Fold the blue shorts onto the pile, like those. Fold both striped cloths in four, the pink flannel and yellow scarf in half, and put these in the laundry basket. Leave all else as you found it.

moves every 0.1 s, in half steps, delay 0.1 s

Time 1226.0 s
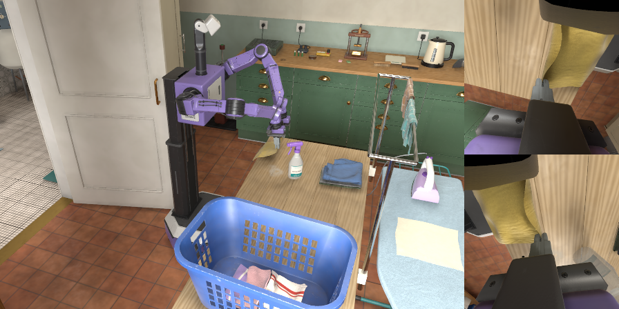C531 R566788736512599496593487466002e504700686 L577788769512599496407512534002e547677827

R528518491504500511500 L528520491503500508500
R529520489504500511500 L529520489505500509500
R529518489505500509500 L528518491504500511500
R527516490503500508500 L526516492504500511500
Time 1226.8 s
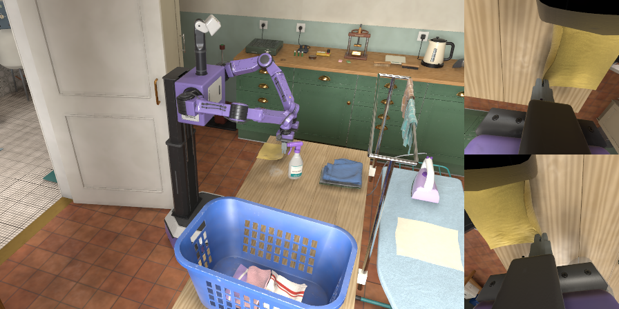C531 R575794733500600500594500466002e508709693 L586794765501600500406501534002e551689823

hold
hold
hold
R492490503498500495500e495494487 L492490503497500497500e499488513
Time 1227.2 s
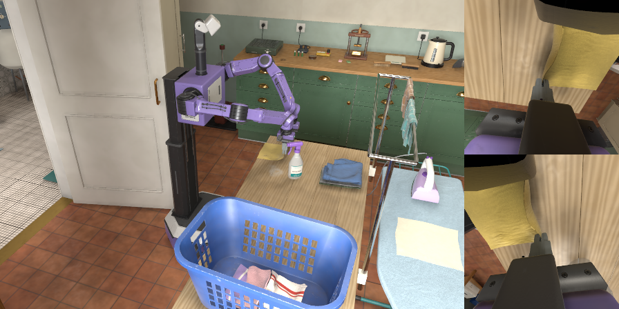C531 R575794733500600500594500466002e507709693 L586794765501600500406501534002e551689823

R484482506496500489500 L484482506496500489500e493470519
R479476508493500486500 L477476507495500487500e487456518
R474474508494500484500 L474476508494500484500e482450510
R473476510493500481500 L476478509495500482500e480448506
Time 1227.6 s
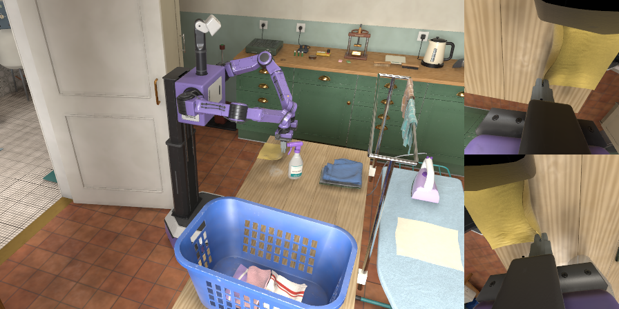C531 R573791734507600497594492466002e505704688 L584791766507600497406508534002e549682826

R474480508493500481500 L476478509494500480500
R474482508492500479500 L474480508493500477500
R474480508491500476500 L472480507492500474500
R472482509488500473500 L472482509490500473500
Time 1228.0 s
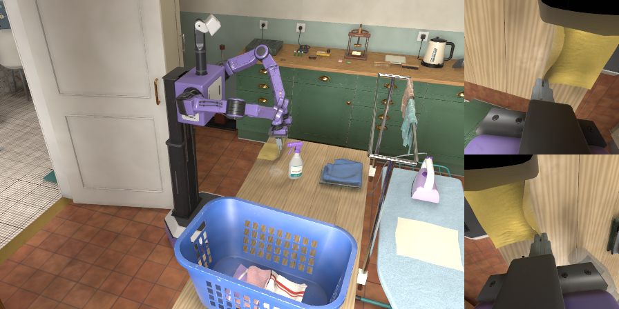C531 R568787736519598494592480467002e503698686 L580787768519598493408520533002e545674826

R470486508489500471500 L472486509489500471500e433434434
R469494510489500471500 L470494513491500472500e440450435
R469500510489500471500 L466502515491500472500
R469504510489500471500e503488512 L466506513489500471500
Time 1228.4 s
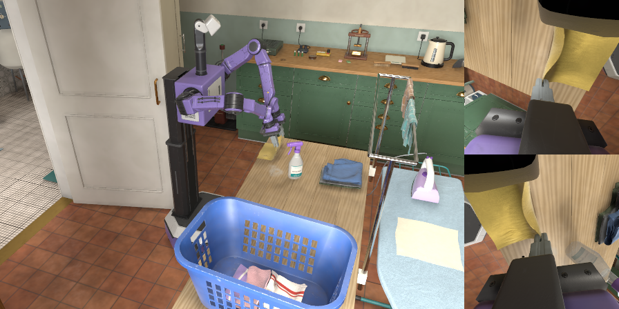C531 R562784737538591486586459469002e501690686 L574785770539591487414541531002e533662814

R468508512487500470500 L467508509487500470500
R468510512487500470500 L471510506486500469500
R468512512489500471500 L471512506488500468500
R468518507491500472500 L471514506487500470500
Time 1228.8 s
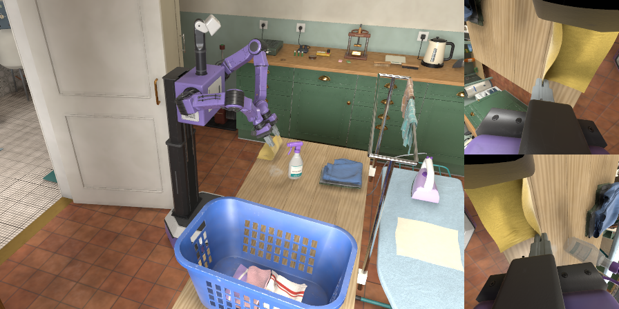C531 R557786739553582480578443472002e503689689 L568786772553583482422556529002e538665818

R470522508491500472500 L471518506489500471500
R472524507490500473500 L472522507490500473500
R473522510491500476500e521534536 L474524508491500476500
R476522509494500480500e517536530 L476524509491500481500
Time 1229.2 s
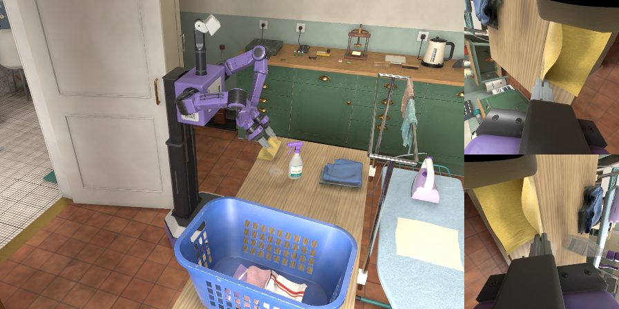C531 R551789741567570476566429477002e506692695 L563790773567570476434571524002e543674816

R476524509495500482500e516536527 L477522507492500483500
R480524506494500484500e514536526 L478522505494500484500
R480522506495500487500e512536527 L480522504496500485500
R487516505497500492500 L488518503
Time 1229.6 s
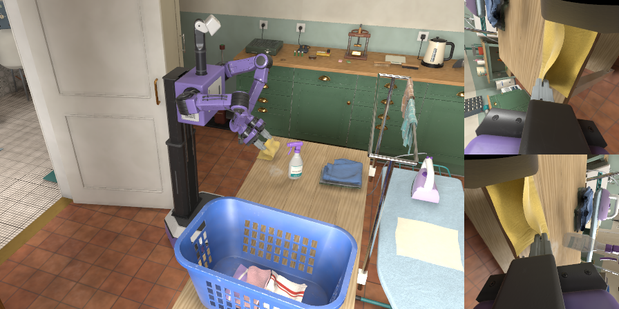C531 R546794743576560473556420480002e510700702 L558794775575560473444580520002e546687809

L495508502
hold
hold
hold
hold
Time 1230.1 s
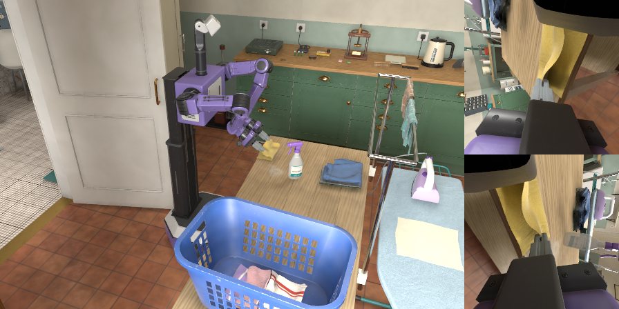C531 R545796743577558473554418481002e510701703 L557796775577558472446582520002e547689808

hold
L502500501
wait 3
R496504500499500497500 L497504501
R493510501 L494508504499500497500
R489516504499500497500 L489514504
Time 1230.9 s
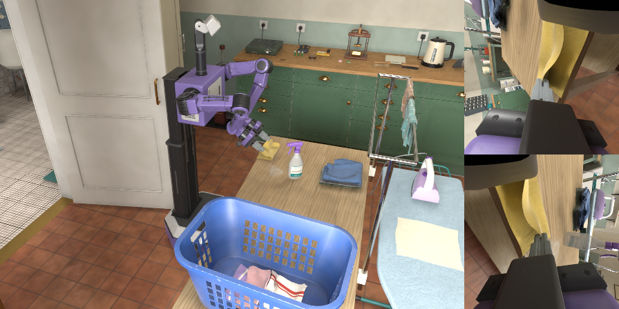C531 R545797743577557473554418481002e510702703 L556797775577557472446582520002e547690808

R487518505499500497500 L487518505497500497500
R484520506499500497500 L485520504
R484518506499500497500 L485520504499500497500
R487516505499500497500 L487516505500500496500
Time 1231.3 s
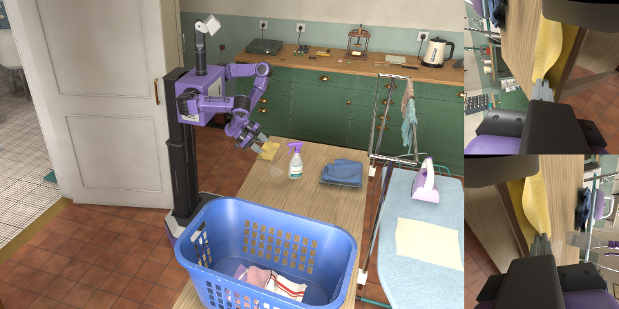C531 R542800744578556472552417481002e511706706 L554800776578556472448583519002e548696806

R488512503499500497500 L489512506
R493508501
L497502501
hold
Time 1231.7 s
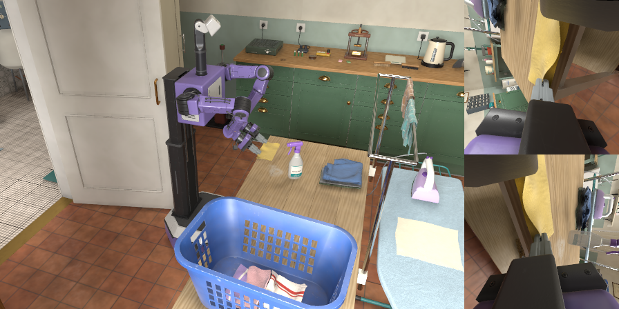C531 R541802744579555472552416481002e511708707 L552802777579555472449584519002e548699806

hold
hold
R503496499500500500510 L503498499500500500510
R503494499500500500522 L503494499500500500522
R500490500 L500492500
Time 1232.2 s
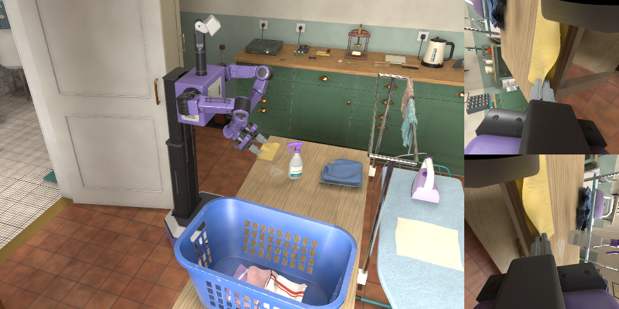C531 R541801744579554472551416482021e511707707 L553801776580554472450584519021e548698806

R497492501500500500516 L497494501499500502516
R489486506501500503500 L487486505501500503500
R475486511501500503512 L472486507500500504512
R468492512502500505500 L467492509502500505500
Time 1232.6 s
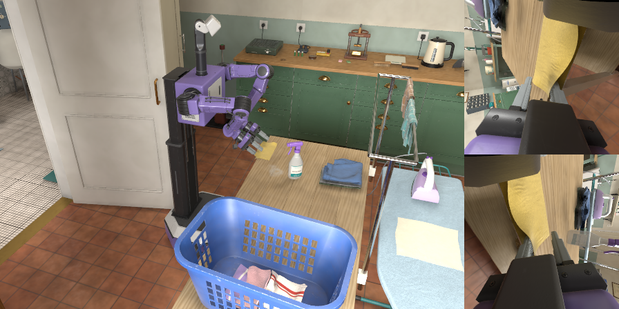C531 R539799745578556472552417481051e511706707 L551800777578555472448583519051e547696806

R471498511e501504498 L472498507
L484502506
R495502502 L493502501
hold
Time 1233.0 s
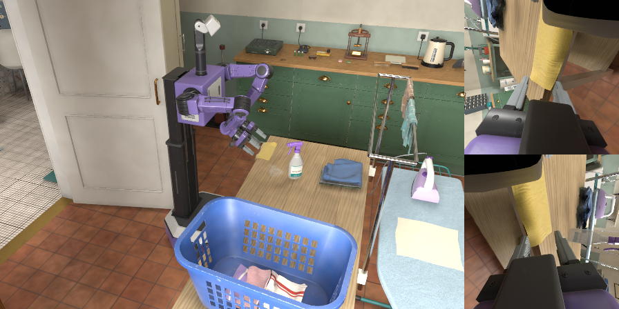C531 R535799747577557473554418481052e511707707 L547799778577557472446582519052e547697806

hold
hold
hold
hold
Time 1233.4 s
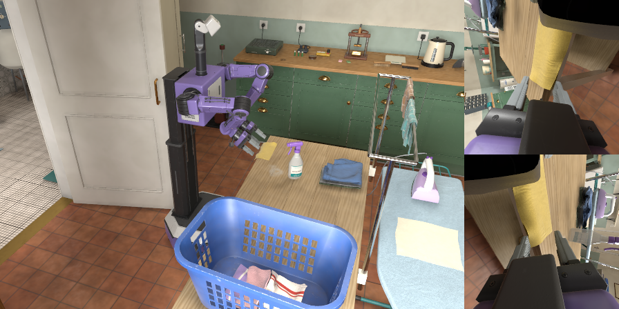C531 R535799747577557473554418481052e511707707 L546799778577557472446582519052e547697806

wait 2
R493510501500500500503 L493510501500500500503
R488522503500500500505 L488522503500500500505
R485528504 L486528502
R490530502 L491528500
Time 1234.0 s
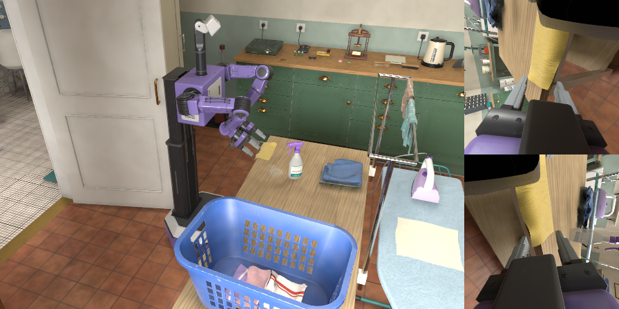C531 R534800747577557473554418481057e512708708 L545801779577557472446582519057e547699805

R500528500 L499528497
R508530497500500500503 L508530497500500500503
R516528494 L516528494
R519526493 L519526493
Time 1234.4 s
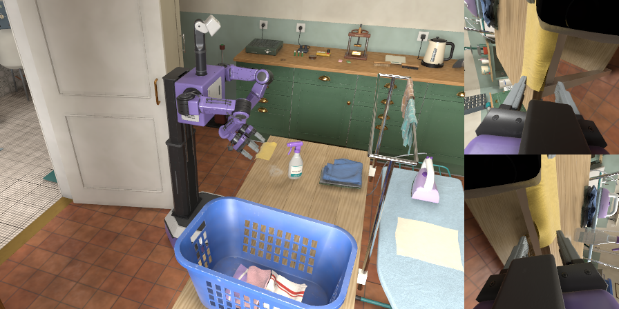C531 R534807747577557472554418481060e512713710 L545807778577557472446582519060e547705803

R514522493 L516522494
R510516498e499510497 L510518498
R508510497e498510495 L508510497
R511504496 L511504496
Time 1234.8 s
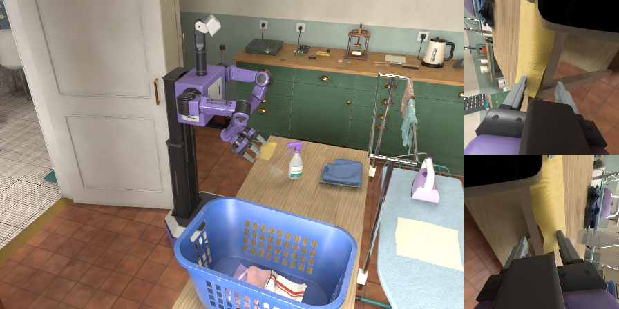C531 R537811746577557473554418481060e512715710 L548811777577557472446582519060e547707802

R514502493 L513502495
R516500494 L516500494500500500500
R513494495498500495500 L515496496498500495500
R508488497496500485494 L510490498495500487494
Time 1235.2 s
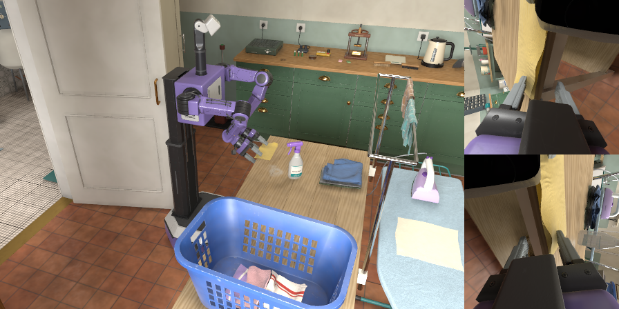C531 R539811745578557472553418481060e512714709 L550811776578556472447583519060e547707802

R503486499491502476500 L503486499491500476500
R499486502489502471496e495548506 L500484500489500471496
R497488501488500468500e492556503 L496488500488500468500
R496490500488500468496e489558504 L496490500490500469496
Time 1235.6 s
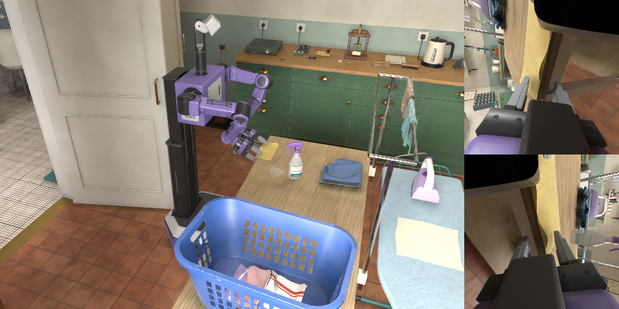C531 R540808745585543469540410485050e511722711 L551808776585543469460590514050e547715802

R495492502489500471500e489554506 L493492501489500471500
R494494504490500473500 L494494504490500473500
R494496504493500481500 L495496502493500481500
L497498501
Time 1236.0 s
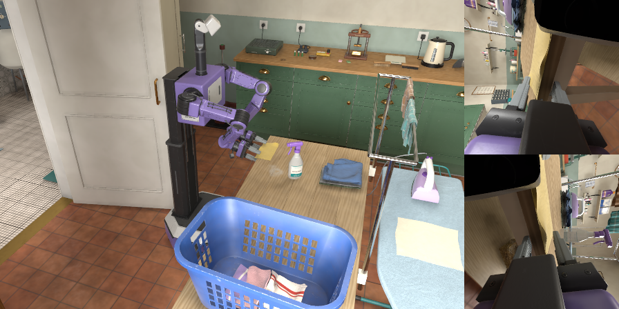C531 R539807745591527467525404491046e509729712 L550807776591526468475596509046e547724805

hold
R501500498
hold
R500498500500500500486 L500498500500500500486
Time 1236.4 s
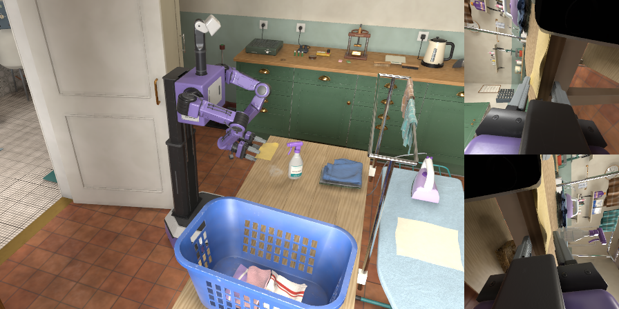C531 R538807745592522467521403492046e509731712 L550807776592522467479597508046e547727807

R501492503 L498492495
R500486504500500500477 L494486489500500500487
R502486505 L494484489
R500490504 L495488491
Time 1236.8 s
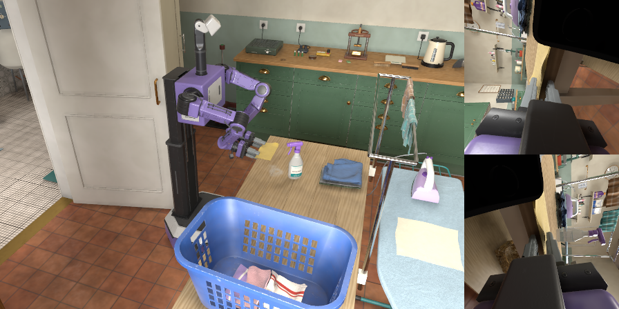C531 R538805746592522467521403492020e509730712 L549805775592522467479597508022e547726807

R501494503
hold
hold
R500500500500500500491 L500500500500500500491
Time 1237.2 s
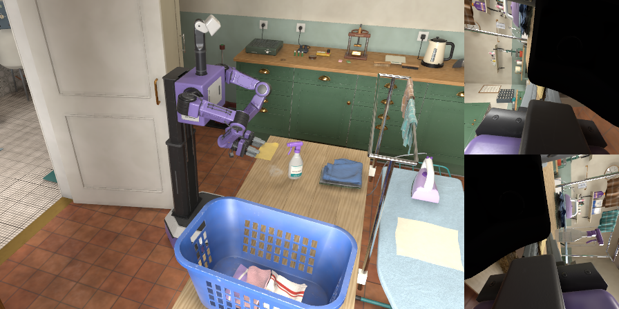C531 R539804746592522467521403492020e509730712 L549804775592522467479597508022e547725807

hold
hold
hold
R498500499500500500488 L499500502500500500488
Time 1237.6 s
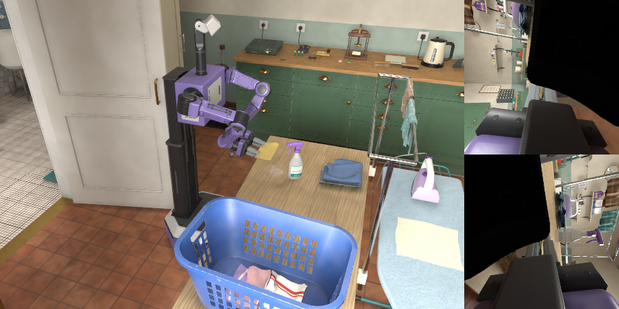C531 R539804746592522467521403492011e509730712 L549804775592522467479597508013e547725807

R497502501 L497502501
R497504501
hold
hold
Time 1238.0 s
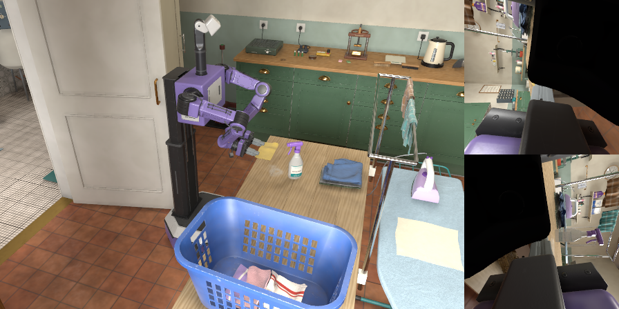C531 R538804746592522467521403492002e509730712 L549804775592522467479598508003e547726807

hold
R501486498504500511500 L503488499504500511500
R504472495508500521500 L505472498506500520500
R508462493510500527500 L508464493510500527500
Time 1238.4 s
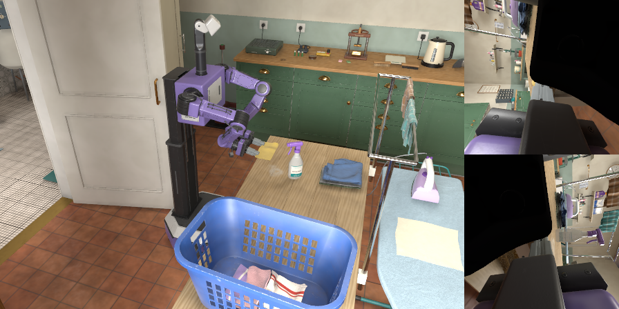C531 R539802746590528467526404490002e510725711 L549802775590528468474596509002e548719805

R509464491510500527500 L509466491510500527500
R511468490510500527500 L512468488512500527500
R516470485509500528500 L515470487511500529500
R518472484511500529500 L518472484510500531500
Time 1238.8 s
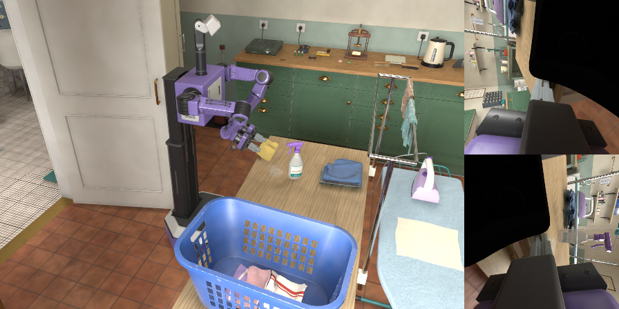C531 R540797744585543469541410485002e511714707 L551797773585543470460590515002e548705804

R522472481510500531500 L519474482510500531500
R522470481512500532500 L521472483512500532500
R522468481512500532500e471438438 L521468483512500532500
R522466481512500532500e467446438 L524466482512500532500
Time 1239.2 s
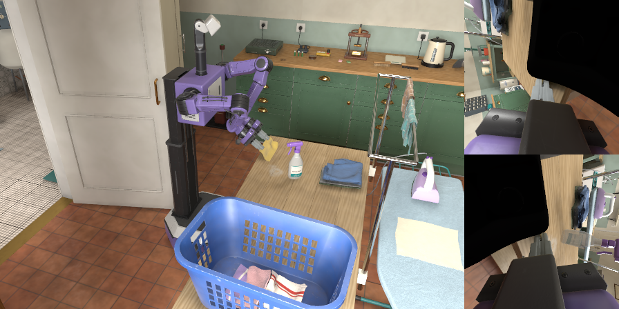C531 R545791741573563473560423479002e507697695 L555791769573563474441578522003e546683811

R524464482512500532500e463452441 L524464482511500534500
R526462481513500534500 L525464483513500534500
R524460482513500534500 L523460484513500534500
R521456483513500534500 L520458485513498534500e472442538
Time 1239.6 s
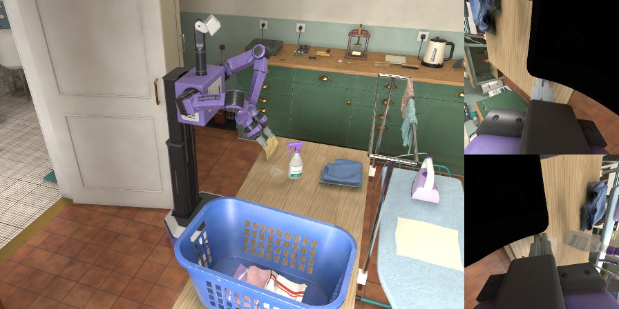C531 R549784737557579479575439473002e500688685 L560784766558579480426562527003e541670820

R514454484513500534500 L515454487512498536500
R510452487513500534500 L512452488514500537500
R507450490512500536500 L509448489512500536500
R506446492512500536500e479488479 L507446490512500536500
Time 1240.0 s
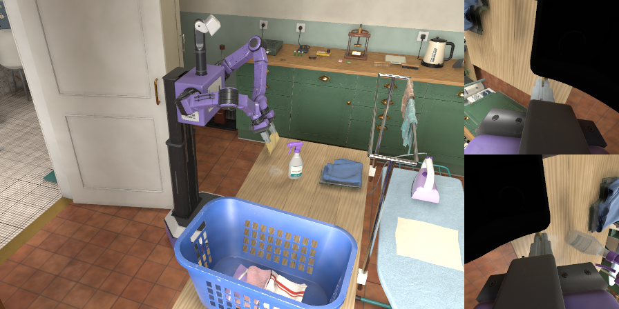C531 R552774735538591486586459469002e494682679 L562775763539591487414541531003e536661826

R503442493512500536500e482492481 L503442493512500536500
R502438492513500534500e486494487 L501440494515500535500
R499434493511500534500e488490492 L496436494513500534500
R491426491510500527500 L486428491509500528500
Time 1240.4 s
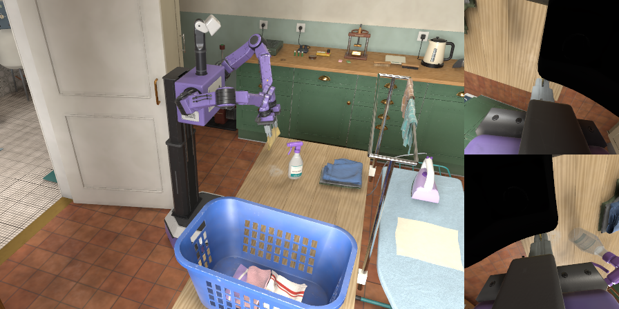C531 R552765734520598493592479467002e492681677 L563765762520598493408521533003e538662832

R480418491508500521500 L480418491508500521500
R471412491506500516500 L471412491506500516500
R466410493504500515500e470466493 L466408493507500514500
R466410498504500515500e473468496 L466410498505500513500
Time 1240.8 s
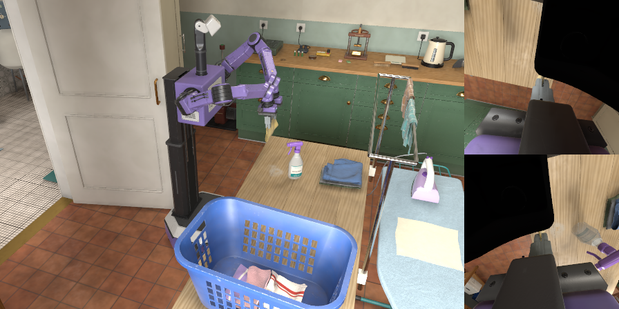C531 R548747732506600498594494466002e486675675 L558747760506600498406506533003e535660836

R469414501503500512500e474468499 L469414501506500511500
R471418506 L471420506503500508500
R471422511500500504500 L472422509
R468424512 L468424512e473478525
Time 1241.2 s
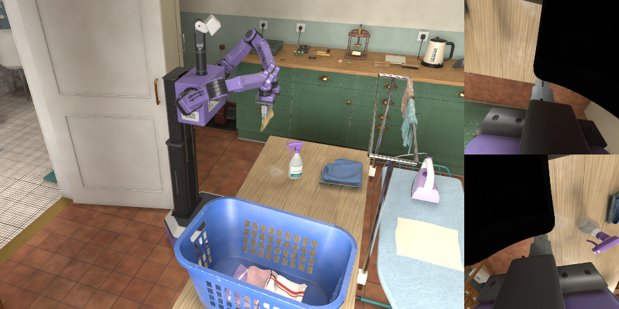C531 R542731733501600500594499466002e481668675 L553731761501600500406501534003e530655839

R468426512 L466426511
R466428511 L466430511
R469434510e473474505 L469434510
R480456506 L479456508
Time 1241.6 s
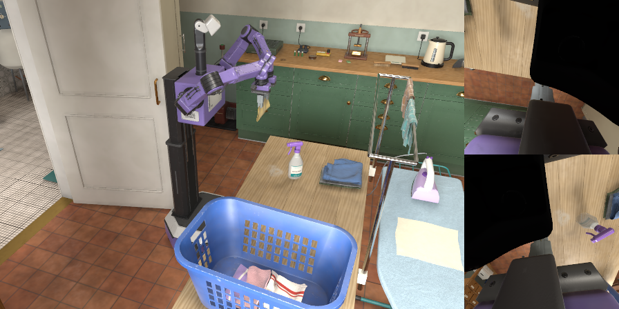C531 R536718735500600500594500466002e475662677 L547718763501600500406501534003e525650843

hold
R499498502
hold
hold
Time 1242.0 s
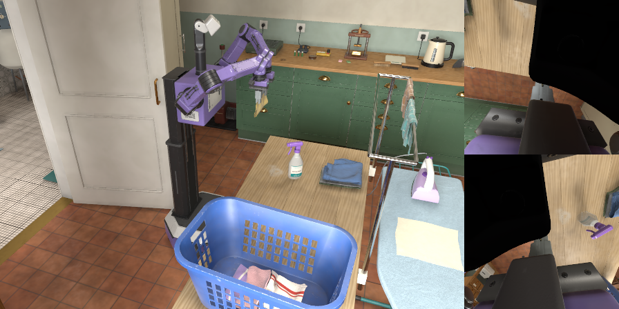C531 R535715735500600500594500466002e474661677 L545715764500600500406500534003e523650844

hold
hold
hold
hold
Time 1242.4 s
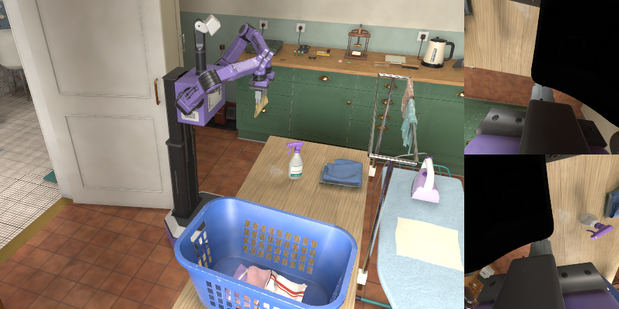C531 R535715735500600500594500466002e474661677 L545715764500600500406500534003e523650844

R501494498 L500494500
R500480500e498482499 L500480500e502484501
R500462500e498464499 L500462500e502466501
R497446501e499450502 L500446500e500452500
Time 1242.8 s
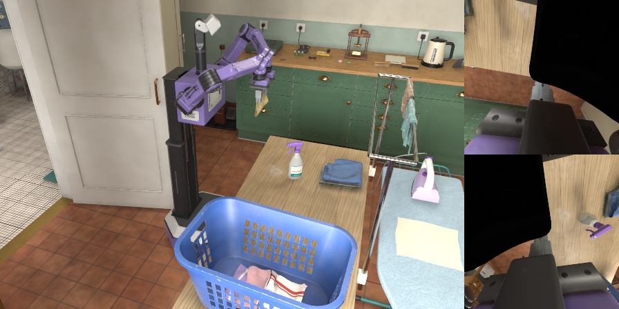C531 R535712735500600500594500466002e474658677 L545712763500600500406500534003e523647844

R498442499e497448501 L499442502e498450499
R500448500e497450501 L499448502e498450499
R500452500e500452500 L500452500e500452500
R500458500e501454498 L500458500e503454499
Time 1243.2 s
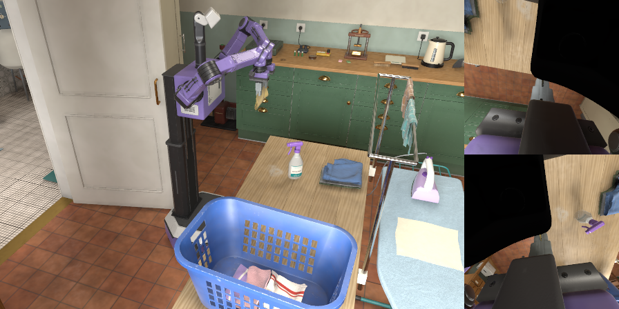C531 R535702735500600500594500466002e474648678 L545702764500600500406500534003e523638844

R500468500e504460495 L500468500e504458500
hold
hold
hold
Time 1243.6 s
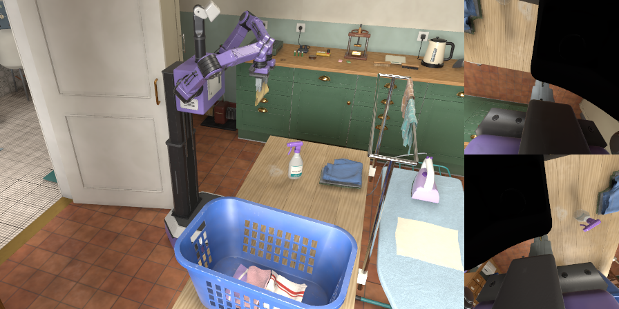C531 R535698735500600500594500466002e474643677 L545698764500600500406500534003e524632844

R500500500
hold
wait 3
B500500499
B500500495
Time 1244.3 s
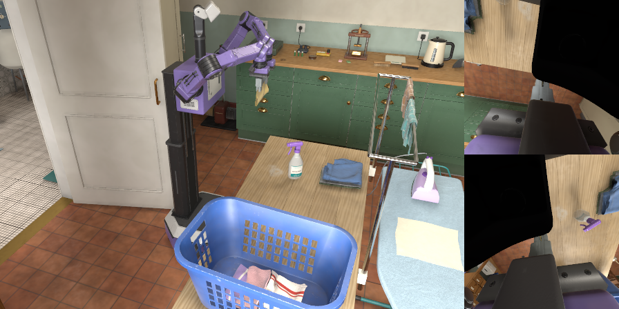C531 R535698735500600500594500466002e474643677 L545698764500600500406500534003e524632844

B500500489
B500500481
B500500474
L499500497 B500500467
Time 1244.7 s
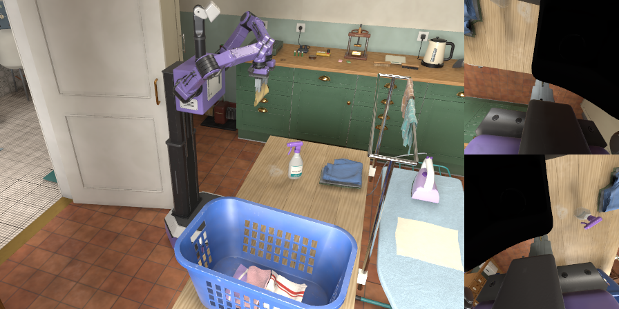C531 R533698732500600500593500462002e469643676 L545698760500600500407500537003e527632840

R499500497 L499500497 B500500461
L499500497 B500500455
B500500449
L498500499500502500500 B500500444
